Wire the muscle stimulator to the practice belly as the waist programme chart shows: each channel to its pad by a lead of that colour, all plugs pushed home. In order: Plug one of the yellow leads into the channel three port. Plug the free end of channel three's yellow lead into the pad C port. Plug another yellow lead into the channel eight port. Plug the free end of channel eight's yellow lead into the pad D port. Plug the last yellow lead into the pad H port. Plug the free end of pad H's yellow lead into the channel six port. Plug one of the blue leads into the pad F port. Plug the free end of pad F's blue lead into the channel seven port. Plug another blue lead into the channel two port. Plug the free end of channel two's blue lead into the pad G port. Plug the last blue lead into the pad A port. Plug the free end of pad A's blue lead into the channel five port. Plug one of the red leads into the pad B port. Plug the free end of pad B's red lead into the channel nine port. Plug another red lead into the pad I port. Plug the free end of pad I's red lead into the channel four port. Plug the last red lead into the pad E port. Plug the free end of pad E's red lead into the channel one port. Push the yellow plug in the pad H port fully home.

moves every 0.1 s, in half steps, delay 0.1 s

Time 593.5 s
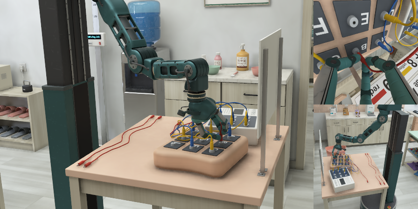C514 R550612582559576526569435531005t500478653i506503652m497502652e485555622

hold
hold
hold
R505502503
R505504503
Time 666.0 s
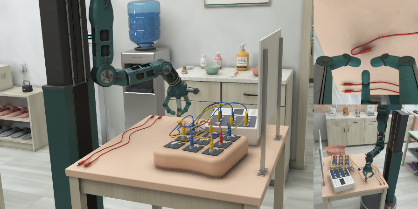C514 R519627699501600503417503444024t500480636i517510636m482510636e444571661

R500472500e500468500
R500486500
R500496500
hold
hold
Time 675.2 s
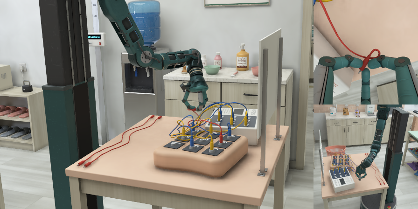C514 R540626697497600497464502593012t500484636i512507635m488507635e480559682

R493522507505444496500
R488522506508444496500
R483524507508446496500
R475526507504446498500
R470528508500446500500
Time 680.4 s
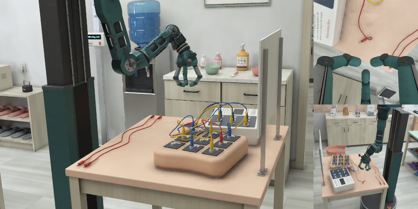C514 R530596701500600500410500544036t500473644i523513643m477513643e465565674

Rt500450511i547527510m453527510
Rt500459502
Ri518510498
Rt500489497i509505498m491505498
hold
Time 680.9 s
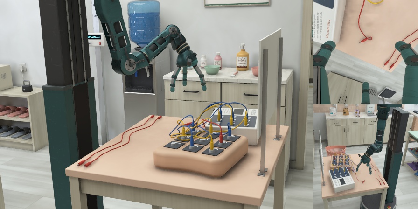C514 R530596701500600500410500544146t500417653i570540653m430540654e465565674

Rt500497499
Rt500509500i496498500m503498500
Rt500515500i491495500m509495500
Rt500513500i490495500m509495500
Rt500508499i491495499m508495499
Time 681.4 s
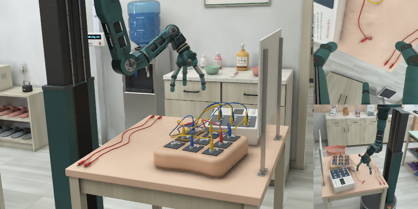C514 R530596701500600500410500544130t500429653i564537653m435537653e465565674

Rt500504499i491495499m508495499
Rt500504500i491495500m509495500
Rt500505500i490494500m510494500
Rt500506500i489494500m510494500
Rt500507500i490494500m510494500
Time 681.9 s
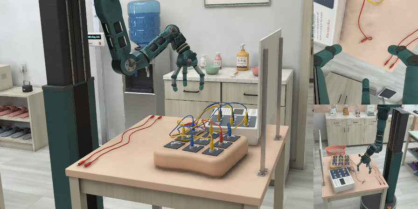C514 R530596701500600500410500544105t500436652i550529653m448530653e465565674

Rt500508500i490494500m510494500
Rt500508500i490494500m510494500
Rt500508500i490494500m510494500
Rt500508500i490494500m510494500
Rt500509500i490494500m511494500
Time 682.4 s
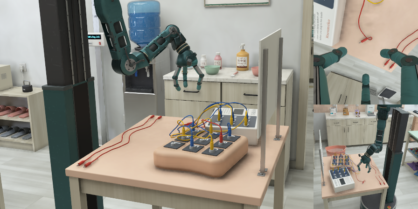C514 R530596701500600500410500544071t500449652i535520653m464521653e465565674

Rt500512500i489494500m511494500
Rt500512500i489494500m511494500
Rt500512500i489494500m511494500
Rt500512500i489494500m511494500
Rt500512500i495497500m505497500
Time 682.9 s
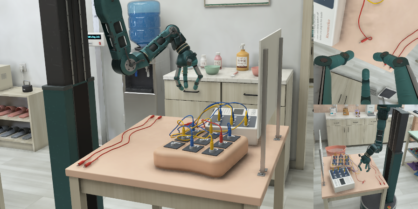C514 R530596701500600500410500544039t500466652i521512653m478513653e465565674

Rt500512500i495497499m505497499
Rt500512500i498499500
Rt500501499i494497498m506497498
Rt500501500i499500500m501500500
Rt500501500i499500500
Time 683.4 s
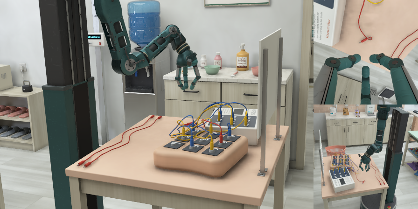C514 R530596701500600500410500544022t500477652i515508652m484509652e465565674

Rt500506499i497498499m503498499
Rt500501500i501501500m500500501
Rt500501500i500500499m501500500
Rt500502499i497498498m504498498
Rt500499501i501501501m499500500
Rt500502499i497498499m503498498
Rt500503498i496498498m504497498
Rt500501500i502501501m498501501
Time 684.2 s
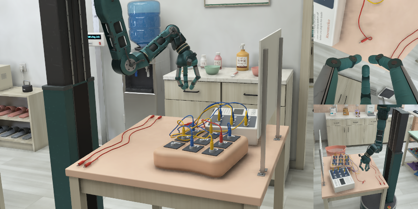C514 R530596701500600500410500544017t500481652i513508651m486508651e465565674

hold
hold
hold
R500506500507512505500
R501514498515524510500
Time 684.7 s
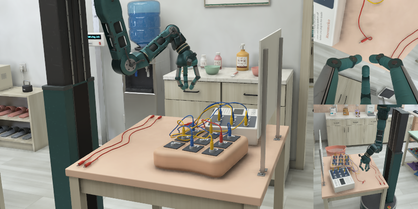C514 R530597701499600501412498547020t500481652i515509652m484509652e465565674

R499522497521538515500
R498526496525546520500
R495530497527554524500
R495532497529558525500
R495532497529560525500
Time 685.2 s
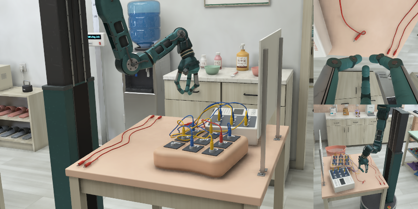C514 R529603701487596524437473573020t500481652i516509652m484509652e469564672

R495532497531562526500
R495530497529562528500
R495530497527560528500
R493528495527560528500
R492528497526562530500
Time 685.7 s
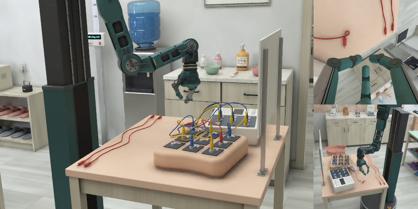C514 R528611701488582556493443582020t500481652i516509652m484509652e470564668

R492526497526562530500
R492524497524560532500
R492522497523560533500
R492520497523560533500
R493518495522558535500
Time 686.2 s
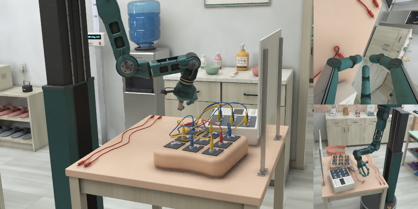C514 R526617701505565575552434554020t500481652i516509652m484509652e466565664

R492516494522558535500
R492514494523558538500
R492512494521556539500
R493512495523556540500
R493512495523556540500
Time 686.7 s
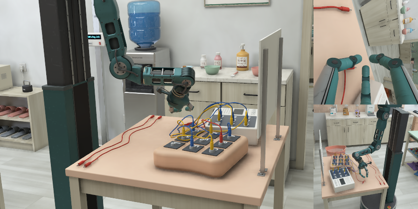C514 R525621700526555579588453504020t500481652i516509652m484509652e461566662

R493512493523554540500
R493510493523554540500
R493510493524554543500
R494508491525552544500
R495508489526552543500
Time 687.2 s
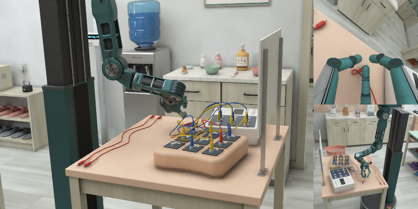C514 R524623698544552573587493452020t500481652i516509652m484509652e454567662

R495508489526552543500
R495510489526552543500
R496508488526550543500
R496508488528550544500
R497508486531550543500
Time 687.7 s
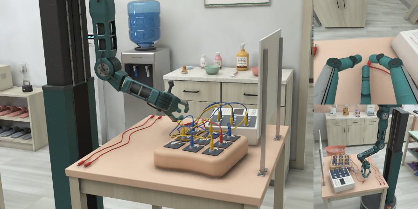C514 R523626694555556562550538422020t500481652i516509652m484509652e446567665

R496510485531550543500
R496510485531548543500
R496508485534548543500
R497506486535548541500
R498504489533544537500
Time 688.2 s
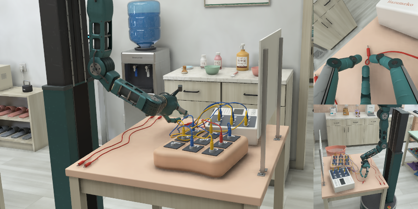C514 R522628690556562554492570429020t500481652i516509652m484509652e438566668

R498502492532538534500
R496500495527532528500
R498500496521524522500
R498500499511512512500
hold
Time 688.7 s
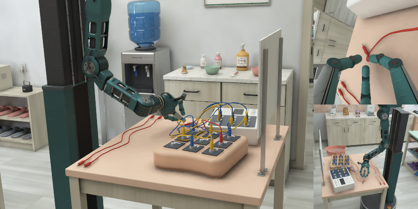C514 R522629688555564554455577455020t500481652i516509652m484509652e434565670

R500500500500502500500
R500500500
hold
R504500505
R521504522499510497500
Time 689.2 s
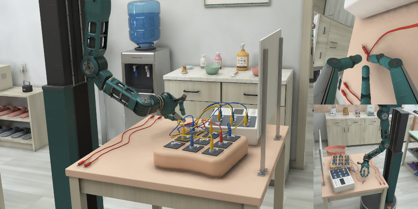C514 R522628688555564553454577456020t500481652i516509652m484509652e433565670

R540510540499520497500
R544520545500522500500
R537530538502520501500
R521530522500512500500
R507524507
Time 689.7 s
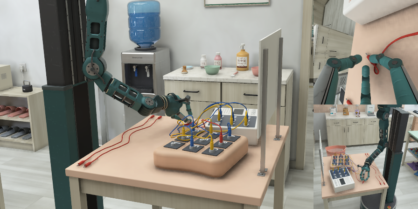C514 R531633697563564545448577464020t500481652i516509652m484509652e437566663

R502516501
R500512500500500500500
R499510502
R499510502
Ri501501501
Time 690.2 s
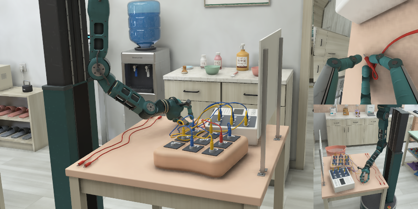C514 R531636698564563544448577464019t500481652i515509652m485509652e440566663

R500510500t500501501i500500501m500500501
Rt500502499i497499499m502499499
R499512502t500506498i493496497m506496497
R499512502t500509496i489494495m510494495
R497510501t500505498i494496497m506497498
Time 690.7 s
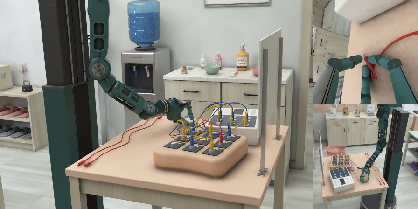C514 R532637698564563544448577463011t500485651i512507650m488507650e440567663

R497510501t500504498i492495496m508496497
R497512501t500500501i495497497m505497498
Rt500502499i492495496m508496496
Rt500502499i491495496m508495496
R497514501t500503499m509495496
R497512501
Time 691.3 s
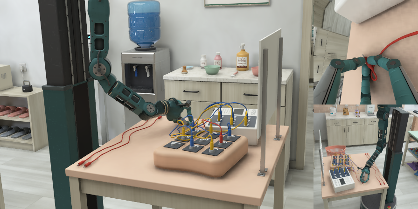C514 R532637698564563544449578464006t500491648i511506650m489506650e441567663

R497506501t500501500i491495495
R497496501t500501500i490494495m509495496
R499486502m510494495
R500476500
R498468499t500501500
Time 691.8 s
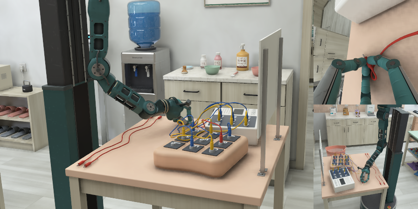C514 R531635698563564544447577463005t500493648i511506651m489506651e437566663

R498466499
R500478500
hold
hold
R500500500
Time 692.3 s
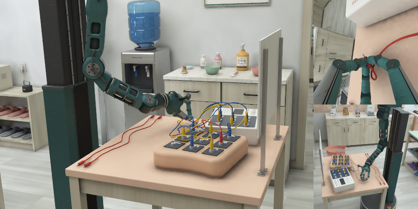C514 R531630698563564544447577463004t500494648i511506651m489506651e434566662

hold
hold
hold
hold
B498500500
B497500500
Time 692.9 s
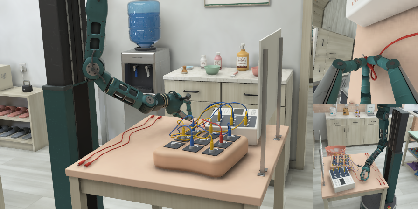C514 R531630698563564544448577463004t500494648i511506651m489506651e434566662

B495500500
B494500500
B492500501
B491500501
B490500501
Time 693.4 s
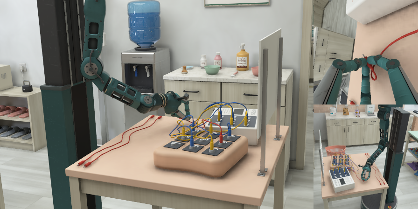C514 R528630699563564544448577463004t500494648i511506651m489506651e430566664

B490500500
B490500500
B490500500
B490500500
B490500500
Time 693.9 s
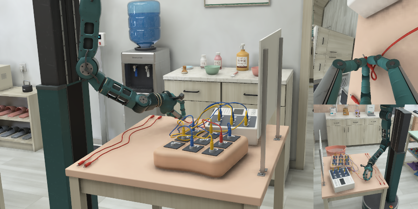C514 R523630701563564544448577463004t500494648i511506651m489506651e426566666

B491500500
B492500500
B493500500
B494500500
B496500500
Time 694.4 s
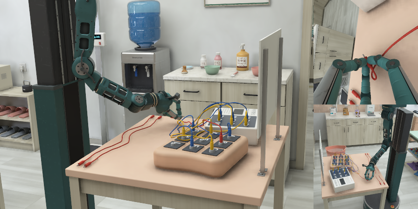C514 R519630703563564544448577463004t500494648i511506651m489506651e422566668

hold
B499500500
B497500500
B496500500
B497500500
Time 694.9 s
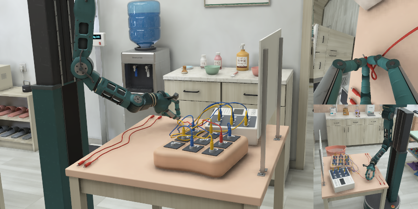C514 R518630703563564544447577463004t500494648i511506651m489506651e420566668

hold
hold
hold
hold
hold
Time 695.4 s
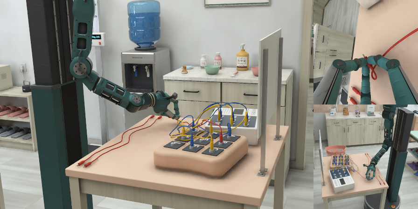C514 R518630704563564544448577463004t500494648i511506651m489506651e420566668

hold
R520476489489490502500t500499501i491495496m508495496
R543454476476482503500t500502499i487492493m513493493
R557442464471478504500t500503498i486492492m514492492
R555442460469474506500i486492491
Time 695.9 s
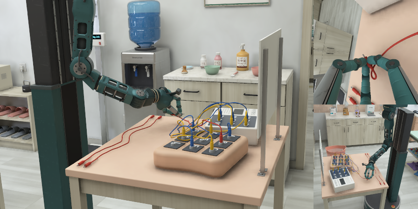C514 R523624701559569542451572451003t500494648i510506651m489506651e423566670

R552440453467470509500i486492491
R544440450465468512500
R538438446461466514500
R534438444461466514500
R532440440458464512500t500502499i485491491m515491492
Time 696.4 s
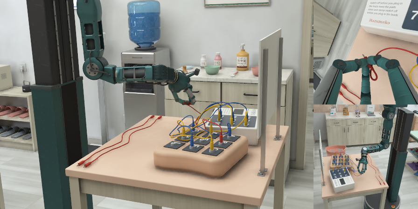C514 R535608688542585532464547419002t500495647i510506651m489506651e442567668

R528442439454462510500
R524444437451462505500
R523448436448464498500t500503499m515491491
R521452434445464491500
R520456436443464484500
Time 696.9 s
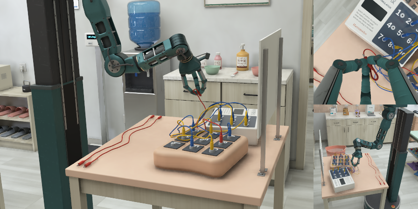C514 R541594669533594503493506400002t500496647i510506652m490506652e462563664

R521464434440464481500i484491491
R520474433439464482500
R519486430438466488500m516491491
R517498427437468495500
R515516430438470508500t500503499
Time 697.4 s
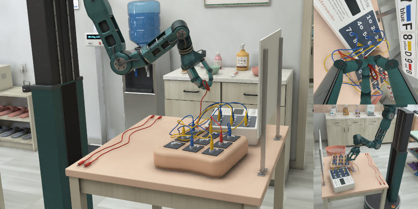C514 R547586650550580467521452415002t500496648i510506652m490506652e464562664

R511530435443474519500i484491490m516491490
R509536445450482523500i483490490
R506536456459486520500t500503498
R503522475475492512500
Rm517490490
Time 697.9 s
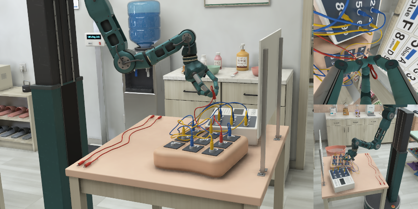C514 R549593634548568444545426449001t500497648i510506652m490506652e467561666

hold
hold
R500502500
hold
R502510501504502505500
